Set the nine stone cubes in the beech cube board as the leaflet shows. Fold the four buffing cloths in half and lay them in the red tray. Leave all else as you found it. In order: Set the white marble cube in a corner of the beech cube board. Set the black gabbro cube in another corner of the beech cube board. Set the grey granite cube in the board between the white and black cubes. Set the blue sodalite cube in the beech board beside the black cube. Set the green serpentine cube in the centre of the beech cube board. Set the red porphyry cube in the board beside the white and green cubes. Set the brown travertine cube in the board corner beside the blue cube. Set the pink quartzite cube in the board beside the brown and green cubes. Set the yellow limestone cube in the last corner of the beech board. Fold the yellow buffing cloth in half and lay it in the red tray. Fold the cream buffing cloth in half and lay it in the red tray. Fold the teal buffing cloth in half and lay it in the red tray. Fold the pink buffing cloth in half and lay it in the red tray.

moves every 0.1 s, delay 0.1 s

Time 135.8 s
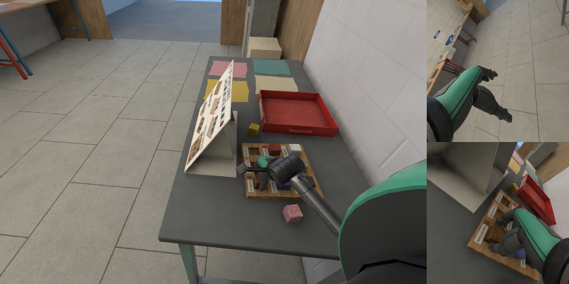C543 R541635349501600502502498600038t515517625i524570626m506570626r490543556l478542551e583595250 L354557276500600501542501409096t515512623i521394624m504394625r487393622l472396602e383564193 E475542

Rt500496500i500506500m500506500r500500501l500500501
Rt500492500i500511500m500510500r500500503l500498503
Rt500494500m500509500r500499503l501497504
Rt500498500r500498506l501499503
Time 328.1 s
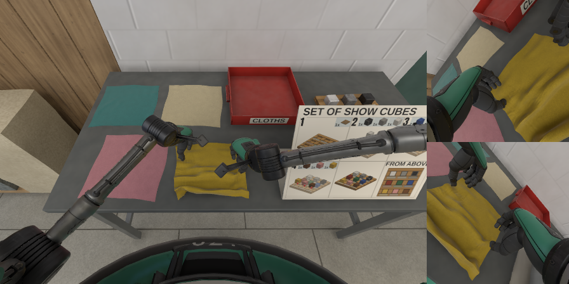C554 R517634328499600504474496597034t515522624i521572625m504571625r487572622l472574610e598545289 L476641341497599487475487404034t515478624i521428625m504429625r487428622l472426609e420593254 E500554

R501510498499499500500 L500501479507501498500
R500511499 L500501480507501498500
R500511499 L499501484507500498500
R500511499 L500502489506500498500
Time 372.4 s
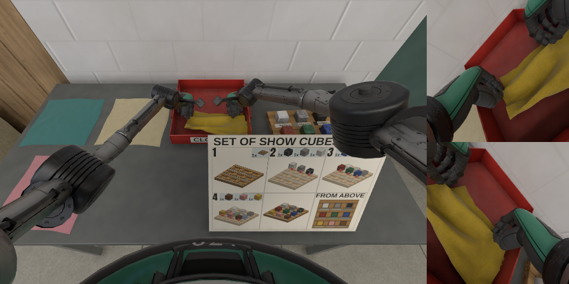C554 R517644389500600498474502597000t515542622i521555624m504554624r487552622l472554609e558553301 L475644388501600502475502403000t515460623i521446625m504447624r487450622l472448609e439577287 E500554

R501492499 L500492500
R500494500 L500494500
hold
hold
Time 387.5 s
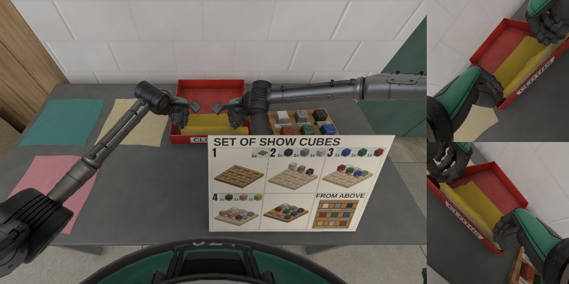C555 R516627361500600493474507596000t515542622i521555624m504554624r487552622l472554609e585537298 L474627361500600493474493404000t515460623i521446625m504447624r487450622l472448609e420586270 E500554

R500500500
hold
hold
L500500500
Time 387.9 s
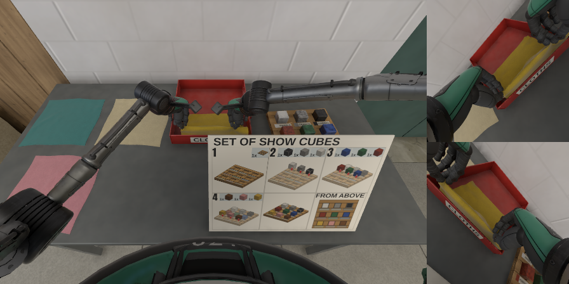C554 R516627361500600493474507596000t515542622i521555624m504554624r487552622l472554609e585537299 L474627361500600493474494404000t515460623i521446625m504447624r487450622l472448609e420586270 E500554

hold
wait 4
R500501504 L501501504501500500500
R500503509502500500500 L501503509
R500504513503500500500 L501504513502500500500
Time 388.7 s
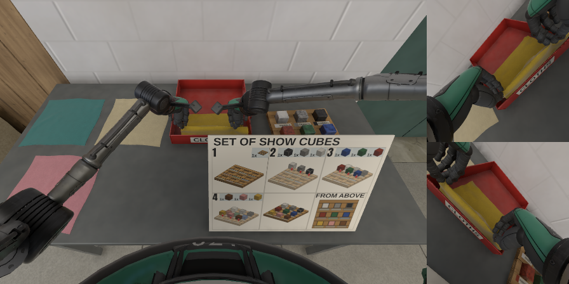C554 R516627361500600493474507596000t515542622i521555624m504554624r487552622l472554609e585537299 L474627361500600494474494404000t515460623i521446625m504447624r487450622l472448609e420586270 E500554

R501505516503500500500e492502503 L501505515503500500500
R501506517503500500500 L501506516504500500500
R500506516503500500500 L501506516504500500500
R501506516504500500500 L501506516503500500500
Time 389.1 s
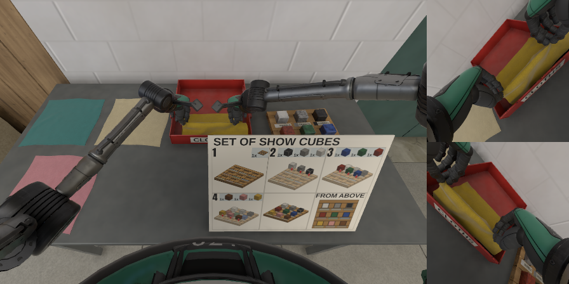C554 R516630369500600497474503596000t515542622i521555624m504554624r487552622l472554609e581539300 L474630368500600498474498403000t515460623i521446625m504447624r487450622l472448609e423585273 E500554

R501506516504500500500 L500506516503500500500
R501506517503500500500 L501507516504500500500
R500506516503500500500 L501507516
R500506516503500500500 L500507516503500500500
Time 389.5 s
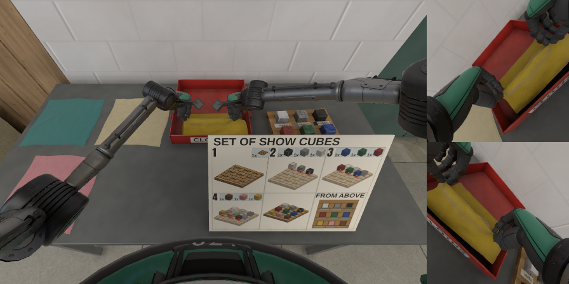C554 R516632376500600502474498596000t515542622i521555624m504554624r487552622l472554609e577543301 L474633375500600502474502403000t515460623i521446625m504447624r487450622l472448609e427584276 E500554

R500507516504500500500 L500506516504500499500
R501507517504500500500 L500507516504500500500
R500506518504500500500 L501506517504500500500
R500506519504500500500e482507502 L500506518504500500500
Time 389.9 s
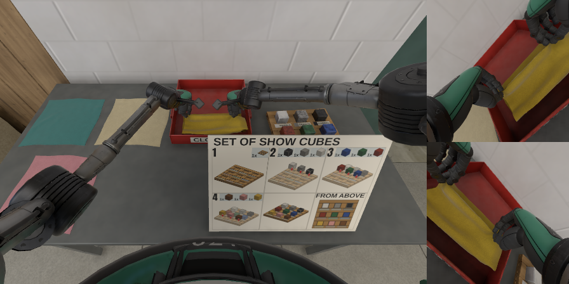C554 R517636383500600507474493596000t515542622i521555624m504554624r487552622l472554609e572546301 L475636383500600507474507404000t515460623i521446625m504447624r487450622l472448609e431582280 E500554

R500506519504500500500 L500507518504500500500
R500507514504500500500 L500509513503500500500
R500510508503500500500 L500510507503500500500
R500509503 L500510502
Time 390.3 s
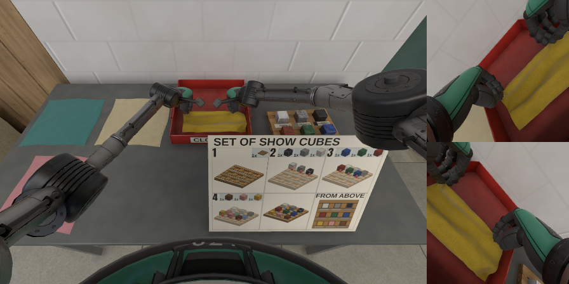C554 R517639391500599512474488596000t515542622i521555624m504554624r487552622l472554609e565550302 L475640390500599512474512404000t515460623i521446625m504447624r487450622l472448609e436579284 E500554

R500508500 L501508499
L500504499
R500501500
L500500500
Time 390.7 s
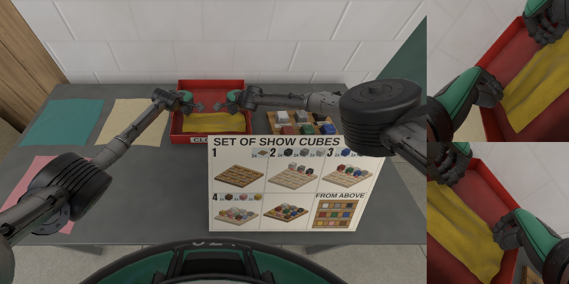C554 R517642392500599513474487596000t515542622i521555624m504554624r487552622l472554609e562553301 L475643391500599514474513404000t515459623i521446625m504447624r487450622l472448609e437579284 E500554

hold
R500500499
hold
hold
hold
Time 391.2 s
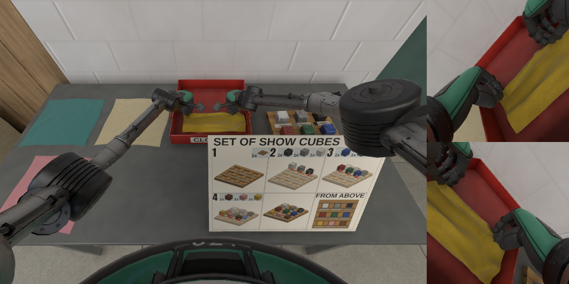C554 R516642392500599513474487596000t515542622i521555624m504554624r487552622l472554609e562553301 L475643391500599514474513404000t515459623i521446625m504447624r487450622l472448609e437579284 E500554

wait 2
Rt500498501i500501501m500502501r500503500l500503500 Lt500499500i500501499m500498501r500497500l500497500
Rt500492502i500506501m500507501r500509500l500507500 Lt500506501i500494500m500492501r500490500l500491500
Rt500487502i500509501m500511501r501508499l500512500 Lt500511501i500490500m500488501r500485500l500488500
Ri500509501r500511500 Lt500512501i500490500l500487500
Rt500493501i500505500r500507500l500507500 Lt500507501i500494500r500493500l500492500
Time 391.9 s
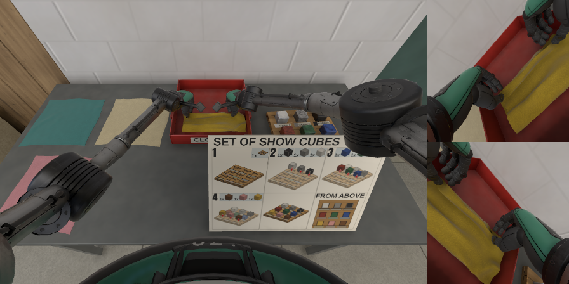C554 R516642392500599513474487596014t515533624i521562625m504562625r488560621l472563609e562553301 L475643391500599514474513404013t515467624i521439625m504438625r487439622l472438609e437579284 E500554

hold
Rl500502500
hold
Rt500499500
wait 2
R500492500t500493500i500505500m500505500r500505500l500505500 L500491500t500504500i500496500m500496500r500495500l501495500
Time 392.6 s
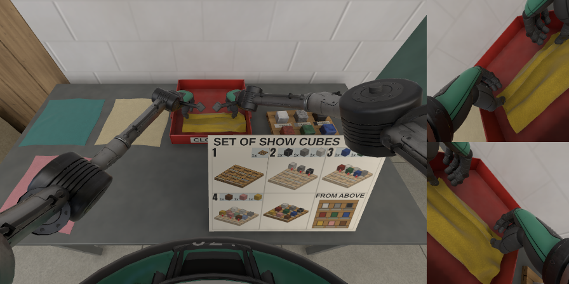C554 R516642392500599513474487596022t515529624i521565625m504565625r487566622l472568609e562553301 L475643391500599514474513404021t515472625i521435625m504435625r487435622l472433609e437579284 E500554

R501483499t500492500 L500482499t500505500i500495500m500495500
R501476498t500495500 L499475498
R500472496t500499500 L499472496500499500500l500498500
R500470494t500501500e519478502 L499470494
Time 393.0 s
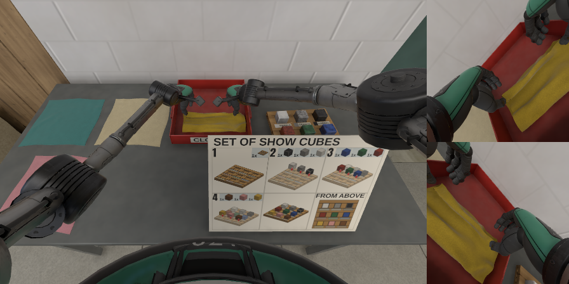C554 R517635391500599514474487596033t515522624i521570625m504570625r487571622l472573609e567549302 L474635390500599514474513404031t515476625i521430625m504430625r487430622l473428609e434580283 E500554

R500472491e518477501 L500471493499500500500
R500473488498500500500t500501500 L500472490
R500473486 L500472487498500500500
R500474483498500500500 L500473484e486500496
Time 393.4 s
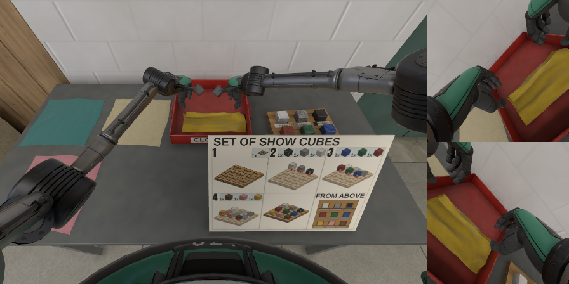C554 R517622387500599513474488596032t515523624i521570625m504570625r487571622l472573609e575540302 L474622386500599513475513404031t515476625i521430625m504430625r487430622l473427609e430580282 E500554

R500476481 L500474483
R500481484 L500480484499500500500
R500487488499500500500 L500487489
R500494494 L500494494
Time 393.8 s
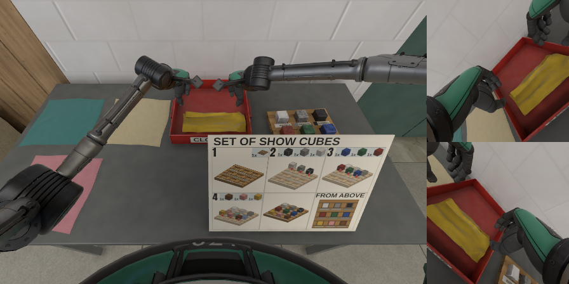C554 R517613380500599512474489596032t515523624i521570625m504570625r487571622l472573609e583534300 L474613380500599512475511404031t515476625i521430625m504430625r487430622l473427609e424581279 E500554

L500498499499500500500
hold
R500500500
hold
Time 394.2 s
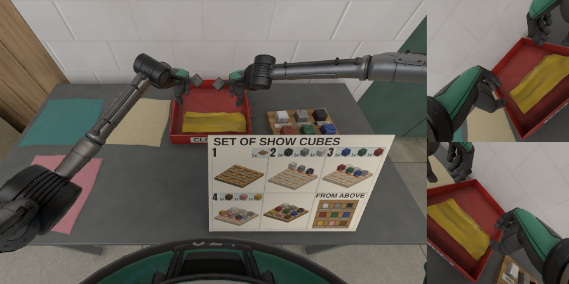C555 R517612379500599511474490596032t515523624i521570625m504570625r487571622l472573609e584533300 L475612379500599511475510404031t515476625i521430625m504430625r487430622l473427609e424581279 E500554

hold
hold
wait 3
B500503500
B500510500
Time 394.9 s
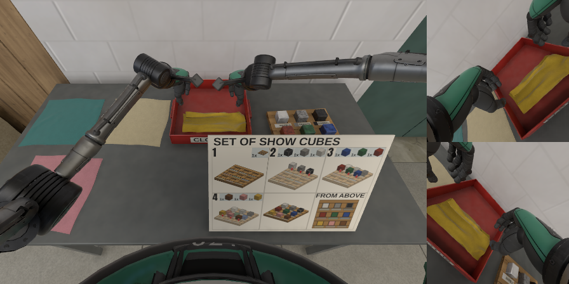C554 R517612379500599511474490596032t515523624i521570625m504570625r487571622l472573609e584533300 L475612379500599511475510404031t515476625i521430625m504430625r487430622l473427609e424581279 E500554

B499519500
B498527500
L495500499 B498534500
B498540500
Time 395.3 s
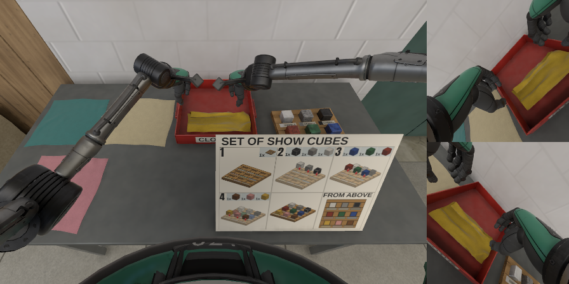C555 R516612379500599511474489596032t515523624i521570625m504570625r487571622l472573609e581532299 L474612379500599511475510404031t515476625i521430625m504430625r487430622l473427609e420581279 E500554

B498545501
B498549501
B498553500
B497556500
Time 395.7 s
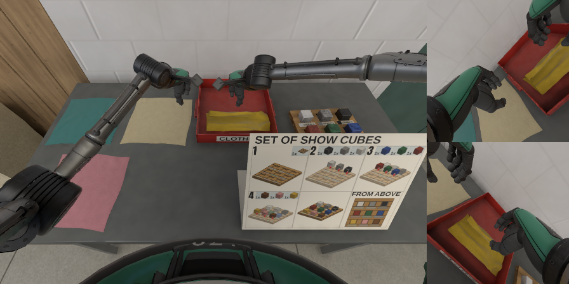C554 R517612379500599511474490596032t515523624i521570625m504570625r487571622l472573609e584533300 L474612379500599511475510404031t515476625i521430625m504430625r487430622l473427609e423581279 E500554

B497557501
B497557501
B497555500
B497553500
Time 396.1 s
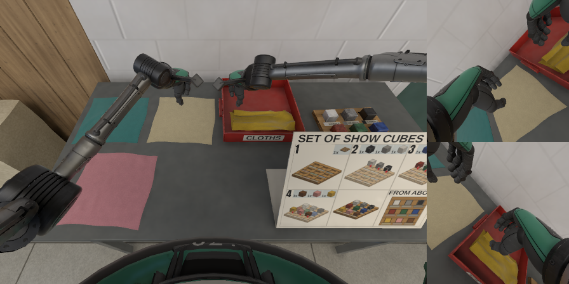C554 R517612379500599511474490596032t515523624i521570625m504570625r487571622l472573609e584533300 L475612379500599511475510404031t515476625i521430625m504430625r487430622l473427609e424581279 E500554

B498549500
B498545500
B498540500
B498534501
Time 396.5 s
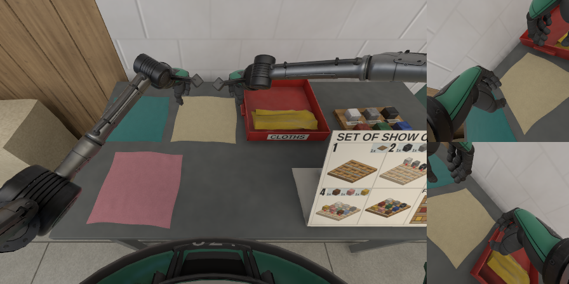C554 R517612379500599511474490596032t515523624i521570625m504570625r487571622l472573609e584533300 L475612379500599511475510404031t515476625i521430625m504430625r487430622l473427609e424581279 E500554

B499526501
B499518500
B500510500
hold
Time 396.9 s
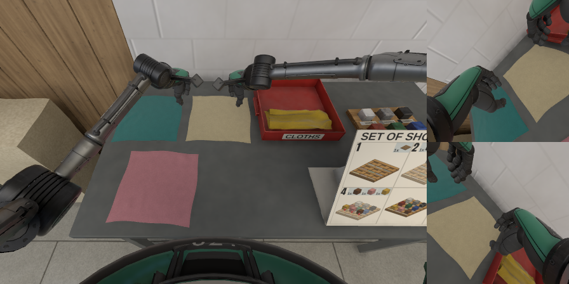C554 R517612379501599511474490596032t515523624i521570625m504570625r487571622l472573609e584533300 L475612379500599511475511404031t515476625i521430625m504430625r487430622l473427609e424581279 E500554

hold
hold
hold
hold
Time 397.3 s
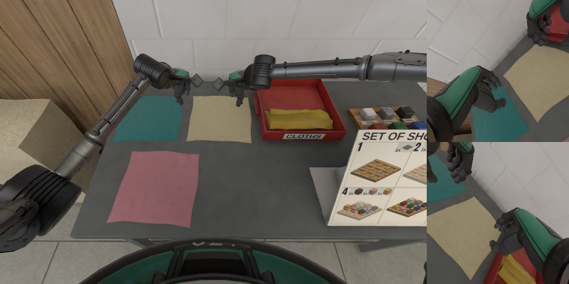C555 R517612379500599511474490596032t515523624i521570625m504570625r487571622l472573609e583533300 L474612378500599511475510404031t515476625i521430625m504430625r487430622l473427609e423581279 E500554

R501506496 L501506496
R505513492499500500500 L505513493499500500500
R508519488498500501500 L508519490498500500500
R509522487498500501500 L509523488498501500500
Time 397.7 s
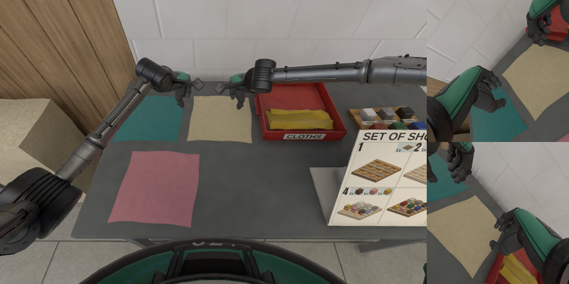C554 R518615377500599510474490596032t515523624i521570625m504570625r487571622l472573609e585534299 L476614377500599510475510404031t515476625i521430625m504430625r487430622l473427609e424582278 E500554

R508524485498500500500 L509526487498501500500
R508524485498500500500 L508525487498500499500
R508524485498500500500e505509496 L508524487498500499500
R508523486498500501500e504508496 L508524488498500500500
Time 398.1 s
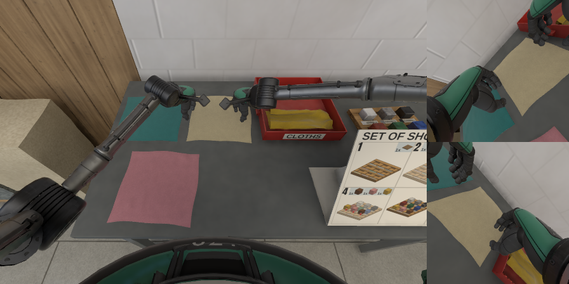C554 R521625371500600507474493596032t515523624i521570625m504570625r487571622l472573609e588539297 L479625372501600507474507404031t515476625i521430625m504430625r487430622l473427609e425585274 E500554

R507518489498501501500 L507519491498500500500
R505512492 L505513493
R502507496499500500500 L502507496
hold
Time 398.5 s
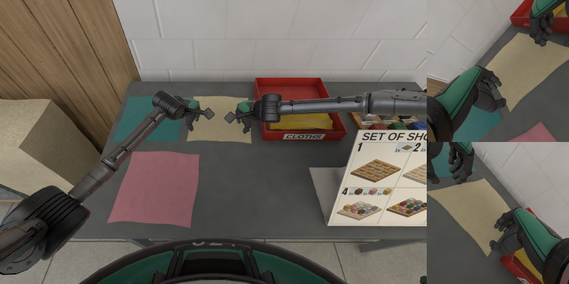C554 R524633366499600505475495597032t515523624i521570625m504570625r487571622l472573609e589543295 L482634367501600504474504403031t515476625i521430625m504430625r487430622l473427609e427588271 E500554

hold
L500499500
hold
hold
hold
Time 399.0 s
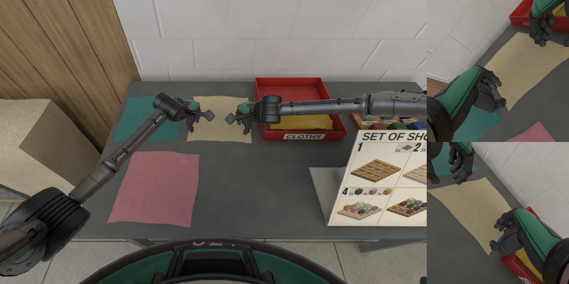C554 R524634366499600504474496597032t515523624i521570625m504570625r487571622l472573609e589543295 L482634367501600504474504403031t515476625i521430625m504430625r487430622l473427609e427588271 E500554

L501499500
hold
hold
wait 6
R501503501t500495500i500505500m500505500r500505500l500505500 L500504501t500505500i500496500m500496500r500495500l500496500
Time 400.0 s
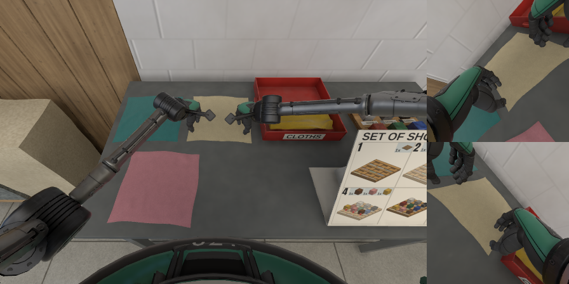C554 R524634366499600504474496597032t515523624i521570625m504570625r487571622l472573609e589543295 L483634367501600504474505403031t515476625i521430625m504430625r487430622l473427609e427588271 E500554

R501507502 L500508503i500495500m500495500l500495500
R501511503 L500511505501501500500
R501513504 L501513505t500502500
R501514503 L500515504501500499500
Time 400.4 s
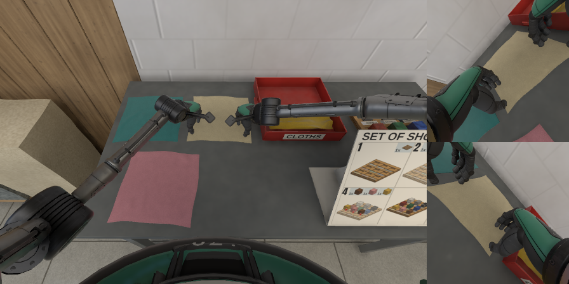C554 R525638367499600504474496597041t515519624i521575625m504575625r487575622l472577609e588544296 L483638369501600505474505404040t515481625i521425625m504425626r487425622l473422609e428588272 E500554

R500515501 L500515503
R500515501 L500515501501500500500
R501514501 L500514500
R500510500 L500512500
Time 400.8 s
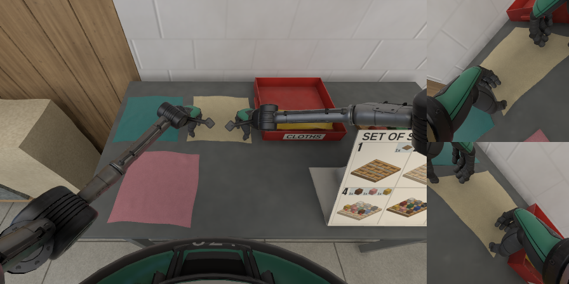C554 R525644368499600504475496597042t515518624i521575625m504575625r487576622l472578609e585549296 L483645370502600506474506404041t515481625i521425625m504425626r487425622l473422609e430588272 E500554

R499507499 L500508500
R500504500 L500504500
hold
hold
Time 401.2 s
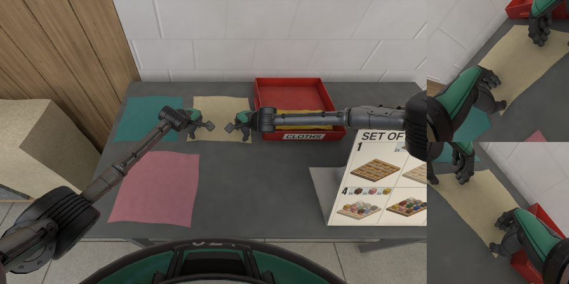C554 R525646368499600504475496597042t514518624i521575625m504575625r487576622l472578609e584551296 L483647370502600507474507404041t514481624i521425625m504425626r487425622l473422609e431588272 E500554

Rt502500501 L500503500
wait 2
Lt501501500
hold
Rt502500500 Lt502501500
Rt502503500i500499500m500497500r500497500l500498500 Lt501498500i500502500m500503500r500503500l500501500
R501504500501500500500t501508500i500493500m500492500r500492500l500492500 Lt501492500i500507500m500508500r500509500l500507500
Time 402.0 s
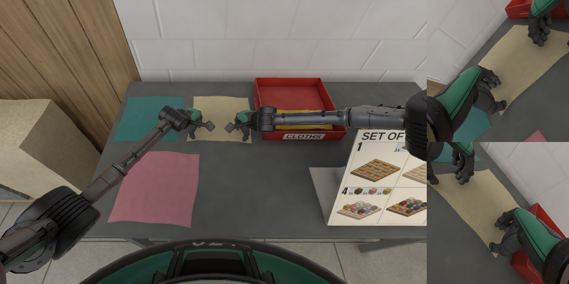C554 R525646368499600504474496597042t514518625i521575625m504575625r487576622l472578609e584551296 L483647370502600506474507404041t514482624i521425625m504425626r487425622l473422609e431588272 E500554

R501503500t501512500i500489500m500488500r500488500l500488500 Lt501488500i500511500m500512500r500513500l500511500
Rt501513500i500489500m500489500r500489500l500488500 Lt501488500i500511500m500511500r500511500l500511500
Rt501500499i500495500m500494499r500494500l501495500 Lt501501500i500505500m500506500l500505500
Rt501499499i500495500m500497500r500497500l501497500 Li500504500m500503499l500505500
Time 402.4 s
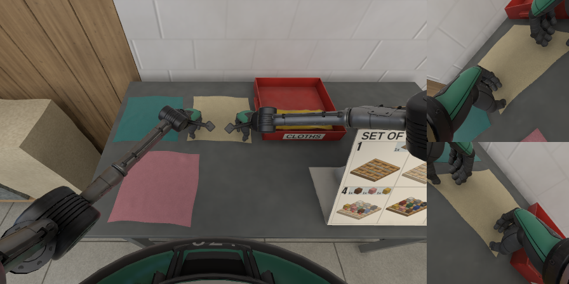C554 R525646368499600504474496597028t514521625i521565625m504564626r487564622l472566609e584551297 L483647370502600506474506404025t514476625i521435625m504436626r487437622l472432609e431588273 E500554

Rt501509499i500499500m500499500r500495500l500496500 Lt501493498i500501499r500504500l500507500
R500503501t501515498i499498499m500498499 Lt501496500i500501500m500501500r500500499l500502500
Rt502519497i499497499l500497500 Lt501496500i500501500
Rm500498499 Lt501494499m500501500r500503500l500503500
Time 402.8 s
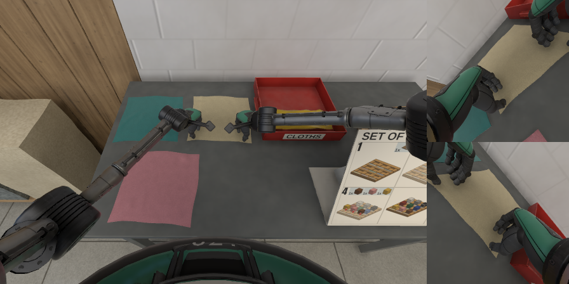C554 R525646368499600504474496597025t514521625i521561625m504561625r487559622l472561609e584551296 L483647370502600506474506404023t514477624i521438625m504439625r487441622l472439610e431588272 E500554

Rr500499500l500499500 Lt501495500r500499500l500499500
Rt501506499i500498500m500498500r500499500l500498500 Li500499500r500501500l500501500
Lt501490499i500502500m500501500r500503500l500503500
Rr500499500l500498500 Lt501493499i499500500r500501500l500501500
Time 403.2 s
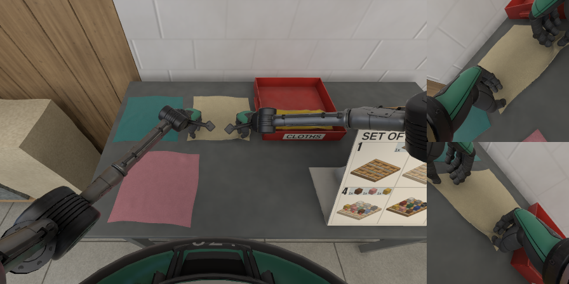C554 R525646368499600504474495597008t515536622i520558624m504559624r487557622l472559609e584551296 L483647370502600506474506404023t514477625i521439625m504440625r487440621l472438610e431588272 E500554

Rt500504499i500498499m500498500r500498500l500498500 Lt501488498i500503500m500501500r500504500l501504500
Rm500498500 Lt501493499i500501500r500499500l501499500
Rr500498500 Lt501489498i500502500m500501500r500502500l500502500
Ri500499500m500499500l500499500 Lt501494499r500499500l500499500
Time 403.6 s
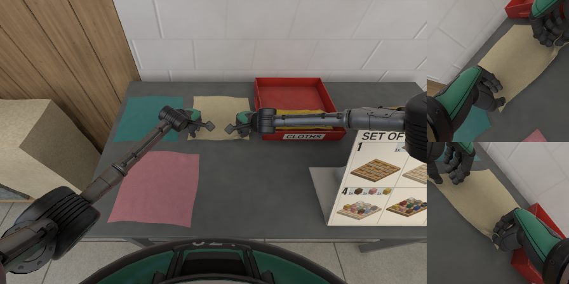C554 R525646368499600505474495597003t516539622i520557624m504557624r487555622l472557609e584551296 L483647370502600506474506404017t514473625i521441625m504441625r487444621l472441610e431588272 E500554

Rt500501500 Lt501490498i500503499m500501499r500503500l500503500
Rt500500501r500499500 Lt500496500i500498500m500498500r500495500l500495500
Rt500499501l500499500 Lt500495500
Rt500497501i500501501r500499500
